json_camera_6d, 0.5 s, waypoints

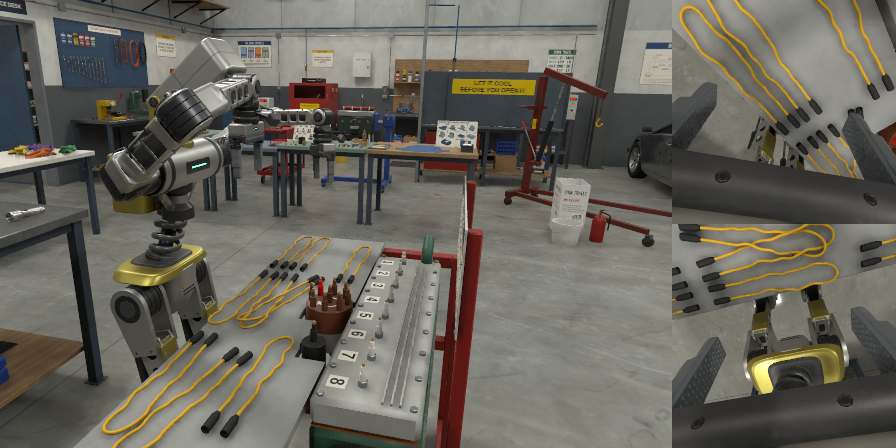R -228 -141 1246, -2 96 29, -27 27 -92, 110. L -45 -167 1703, 1 98 22, 43 20 -88, 110. Base. Camera 610, 2 -96 -28
{"right": {"position": [-0.228, -0.141, 1.246], "rotation": [0.962, 0.094, -0.255, -0.272, 0.271, -0.924], "gripper": 0.110}, "left": {"position": [-0.045, -0.167, 1.703], "rotation": [0.903, -0.100, 0.418, 0.430, 0.198, -0.881], "gripper": 0.110}, "base": [0.000, 0.000, 0.000]}

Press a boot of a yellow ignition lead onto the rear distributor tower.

{"right": {"position": [-0.228, -0.141, 1.246], "rotation": [0.962, 0.094, -0.256, -0.272, 0.270, -0.924], "gripper": 0.110}, "left": {"position": [-0.056, -0.130, 1.709], "rotation": [0.755, -0.079, 0.650, 0.655, 0.131, -0.745], "gripper": 0.110}, "base": [0.000, 0.000, 0.000]}
